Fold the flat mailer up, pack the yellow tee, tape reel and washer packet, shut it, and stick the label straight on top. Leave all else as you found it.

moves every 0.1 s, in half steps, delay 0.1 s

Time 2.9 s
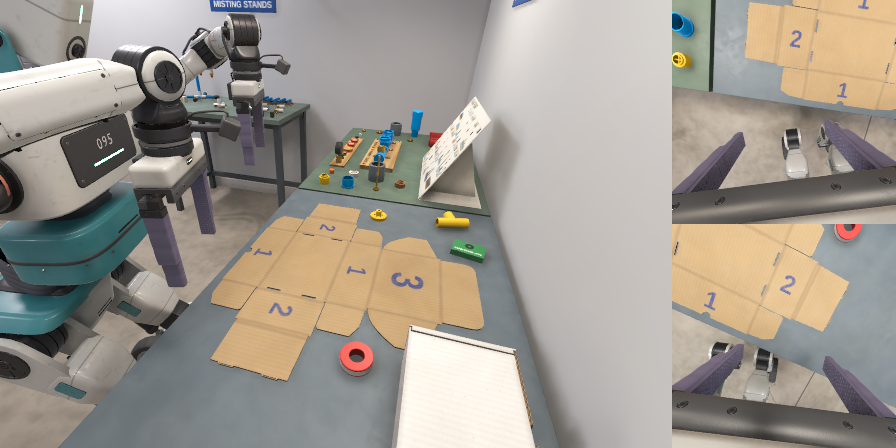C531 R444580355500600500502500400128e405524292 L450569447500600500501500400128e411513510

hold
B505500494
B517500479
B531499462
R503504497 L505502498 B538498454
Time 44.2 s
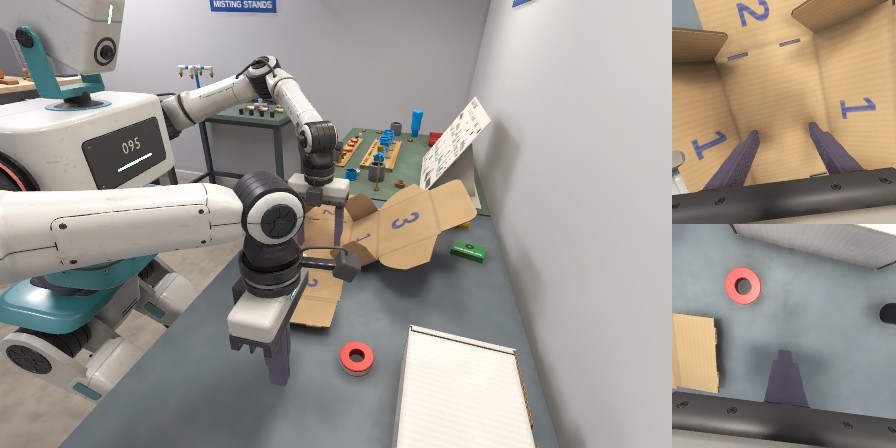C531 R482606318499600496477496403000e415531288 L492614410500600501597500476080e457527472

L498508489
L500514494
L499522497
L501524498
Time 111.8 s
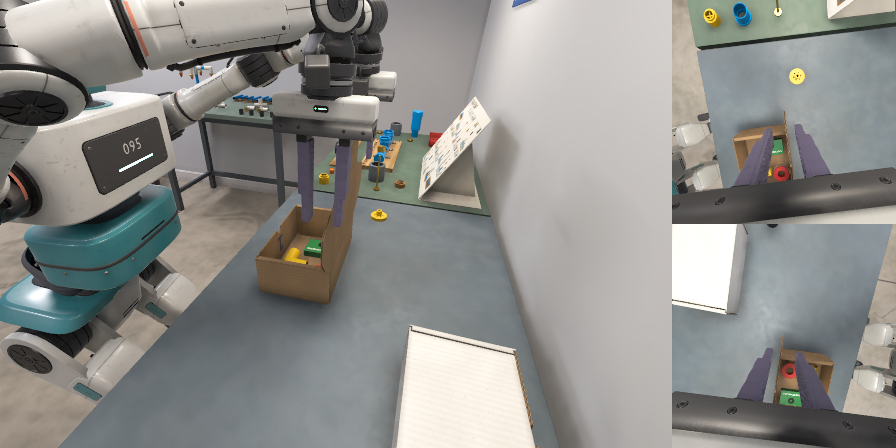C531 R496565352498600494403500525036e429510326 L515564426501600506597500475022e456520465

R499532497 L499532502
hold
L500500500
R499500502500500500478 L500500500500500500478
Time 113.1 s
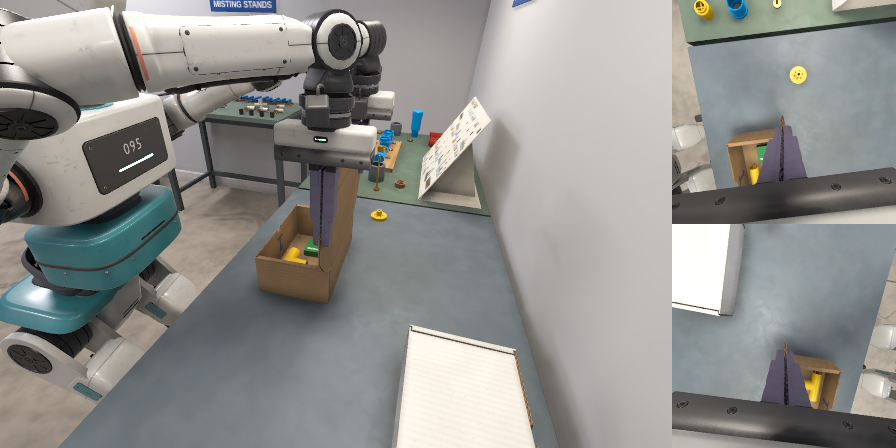C531 R495570352498600493405500531002e429510324 L514570427501600507598500482002e456521468

R474500514500566500500e484478503 L470500500500434500500
R471500521500578500500e483480505 L465500496500422500500
R471500528501586498500e483478507 L462500488498414499500
R473500533501590498500e487484502 L459500483497410497500
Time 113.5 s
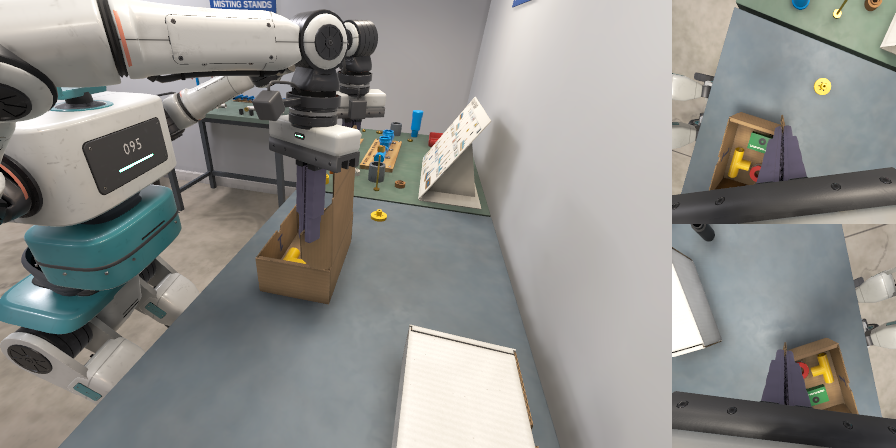C531 R489570357496600495437501577002e425506325 L507570426498600506593499538002e455519473

R478500537501592496500e491488501 L462500476497408497500
R484502539501592496500e492488506 L468502471495408496500e488480509
R488504538502584494500e494492504 L472504471495416496500e486480510
R491504537503574491500e489488502 L476504472492426493500
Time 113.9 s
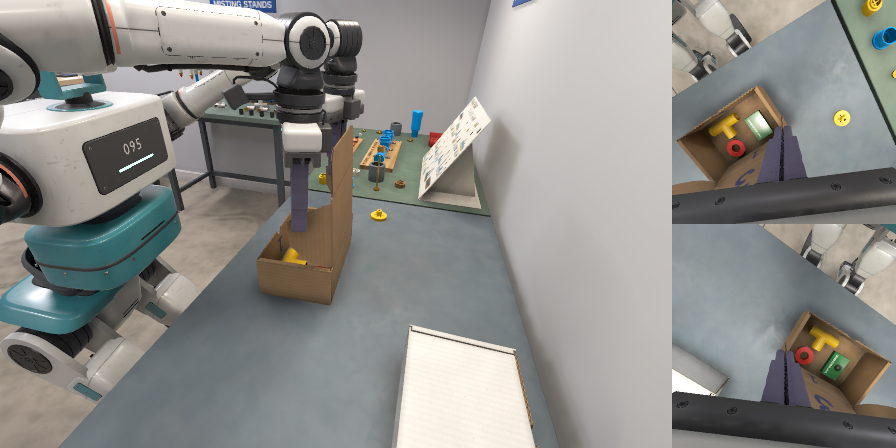C531 R485571365498600499499501600002e423503325 L499571421498600502549499587002e452515475

R492506529503558486500 L478508479490440488500
R488510521499542478500 L479510486490458481500
R483516513497524473500e459470483 L480516495490478473500
R478520507493508468500e458474474 L480522503491492467500
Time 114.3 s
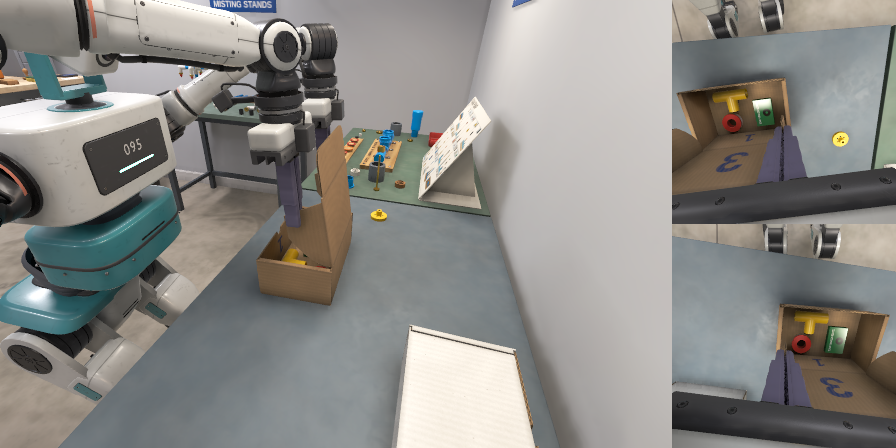C531 R482574370514599497531498595002e416497324 L495573417513599496518501598002e447511484

R476526506490502462500e456474480 L478528509490498462500
R475530506489500460500e462478486 L475532510490498458500
R475534504490500458500e474484495 L476536508490498458500
R478536503490502458500e489490507 L479538505490500458500
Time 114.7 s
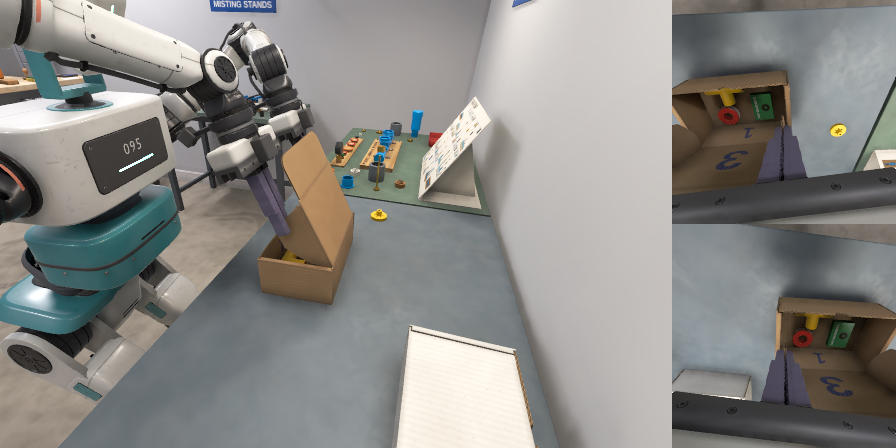C531 R477580371544589490530496595002e408492321 L490579419544589488518504598002e440508498

R482538504491502461500e508500518 L483540507491500461500
R486534503491502465500e522506523 L487538506491498465500
R493520502495502479500e519506518 L493524502493498478500
hold
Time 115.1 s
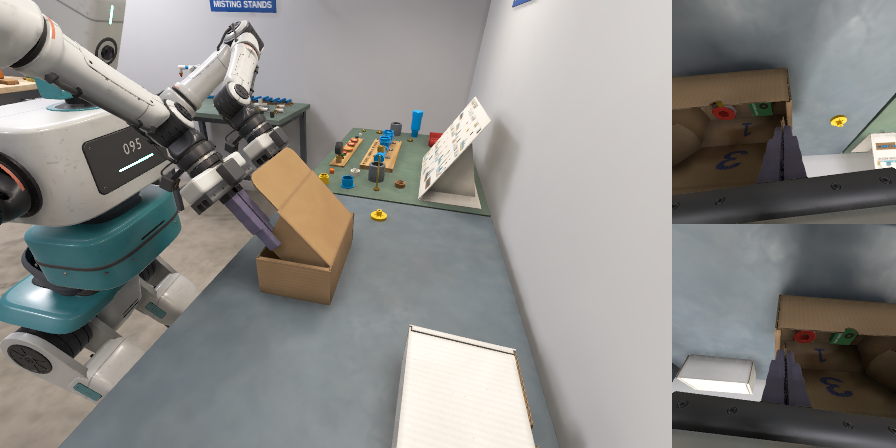C531 R474587372565574484529496596002e411492325 L486586419565574483520506598002e438508501

R502498501502500501500 L500502500
hold
L500502500501500498516
hold
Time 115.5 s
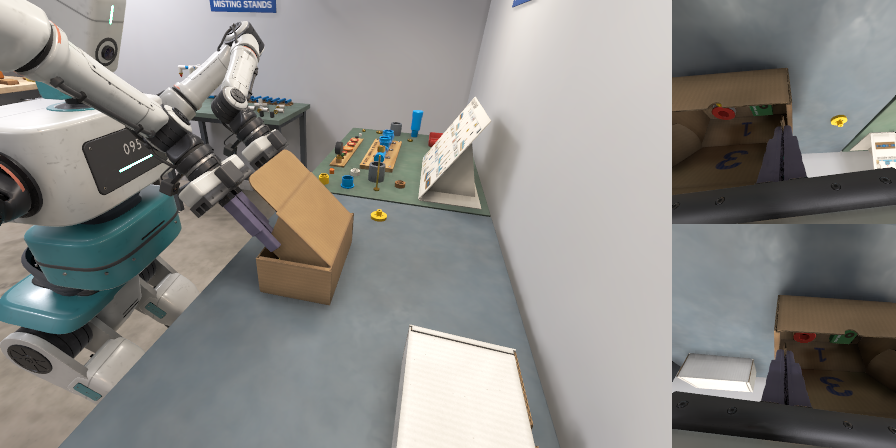C531 R474587372565574484529495596002e411493325 L486586419565574483520506598002e438508501

hold
hold
L497496501499500504500
L482476504485498518500
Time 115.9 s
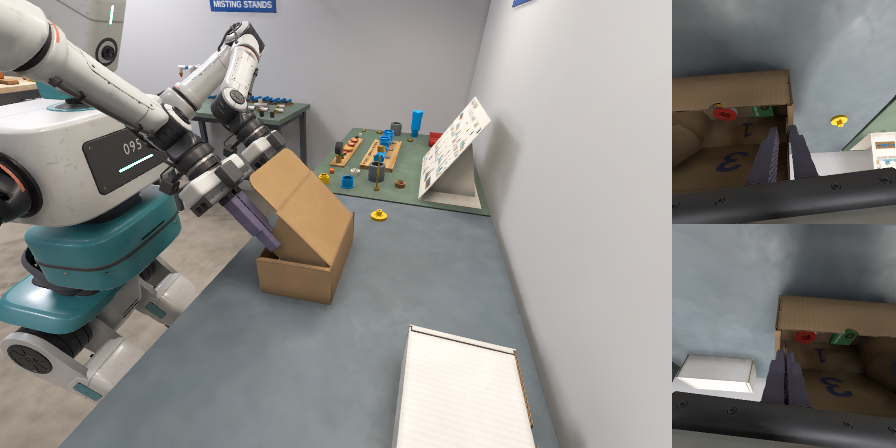C531 R474587372565575484529495596002e411493325 L486586419564575483520506598018e438509501

L470456513471500532500
L488462540473510528500
L517480566481518517513
L542490560483524511500
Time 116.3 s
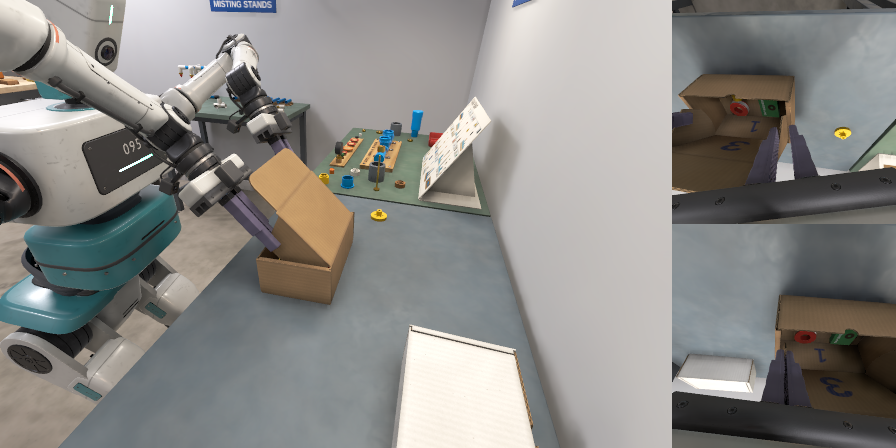C531 R474586372565575484529495596002e411493325 L484579428548581465522527594018e428521522

L558488534483530513535
L575484505480534514500
L583482487478536513534
L586482480478536513500
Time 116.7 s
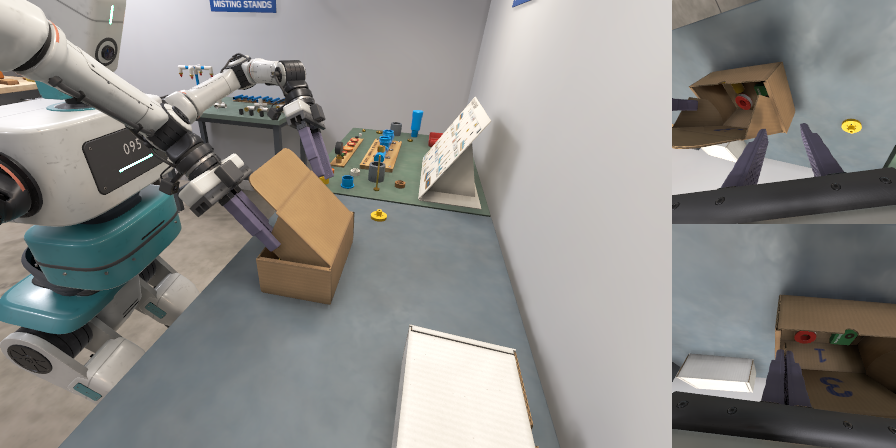C531 R474586372565575484529495596002e410493325 L500576431527578443540544580073e431530524

L582482474478534513526
L552494451476536515500
L519510424473540516529e571532426
L503520410471540515500
